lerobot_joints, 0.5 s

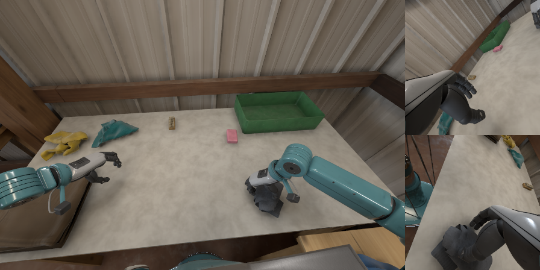R joints 13 51 -33 120 49 -80 -12, 315 -266 57, -23 -33 -92, 52 75 -40, 58, tips 15 12 125, 21 84 126, 4 86 125. L joints 68 77 -97 119 33 -16 41, 435 264 143, 21 -15 -97, -79 56 -26, 41, tips 15 -19 125, 21 -74 125, 4 -74 125. Torso joints 378. Base. Head -8 48. Camera 123 -11 633, 66 -9 -74, -14 -99 0
{"right_j1.pos": 12.7, "right_j2.pos": 51.3, "right_j3.pos": -32.9, "right_j4.pos": 120.3, "right_j5.pos": 49.3, "right_j6.pos": -80.0, "right_j7.pos": -11.9, "right_grip.pos": 61, "right_thumb_x.pos": 15.2, "right_thumb_y.pos": 11.8, "right_thumb_z.pos": 124.8, "right_index_x.pos": 21.3, "right_index_y.pos": 84.0, "right_index_z.pos": 125.7, "right_middle_x.pos": 4.0, "right_middle_y.pos": 86.1, "right_middle_z.pos": 125.3, "left_j1.pos": 68.3, "left_j2.pos": 76.8, "left_j3.pos": -97.1, "left_j4.pos": 118.6, "left_j5.pos": 33.2, "left_j6.pos": -16.5, "left_j7.pos": 40.6, "left_grip.pos": 42, "left_thumb_x.pos": 15.0, "left_thumb_y.pos": -18.8, "left_thumb_z.pos": 124.7, "left_index_x.pos": 21.3, "left_index_y.pos": -74.4, "left_index_z.pos": 125.2, "left_middle_x.pos": 4.1, "left_middle_y.pos": -74.2, "left_middle_z.pos": 125.3, "t1.pos": 378.0, "forward.pos": 0.0, "left.pos": 0.0, "turn_left.pos": 0.0, "pan.pos": -8.0, "tilt.pos": 48.0}

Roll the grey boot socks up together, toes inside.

{"right_j1.pos": 10.9, "right_j2.pos": 51.1, "right_j3.pos": -33.7, "right_j4.pos": 117.8, "right_j5.pos": 47.9, "right_j6.pos": -76.7, "right_j7.pos": -13.4, "right_grip.pos": 66, "right_thumb_x.pos": 15.2, "right_thumb_y.pos": 7.5, "right_thumb_z.pos": 124.7, "right_index_x.pos": 21.4, "right_index_y.pos": 86.4, "right_index_z.pos": 125.7, "right_middle_x.pos": 3.9, "right_middle_y.pos": 86.0, "right_middle_z.pos": 125.5, "left_j1.pos": 68.3, "left_j2.pos": 76.8, "left_j3.pos": -97.1, "left_j4.pos": 118.5, "left_j5.pos": 33.2, "left_j6.pos": -16.5, "left_j7.pos": 40.6, "left_grip.pos": 42, "left_thumb_x.pos": 14.9, "left_thumb_y.pos": -18.8, "left_thumb_z.pos": 124.7, "left_index_x.pos": 21.5, "left_index_y.pos": -74.2, "left_index_z.pos": 125.3, "left_middle_x.pos": 4.1, "left_middle_y.pos": -74.2, "left_middle_z.pos": 125.3, "t1.pos": 378.0, "forward.pos": 0.0, "left.pos": 0.0, "turn_left.pos": 0.0, "pan.pos": -8.1, "tilt.pos": 48.0}
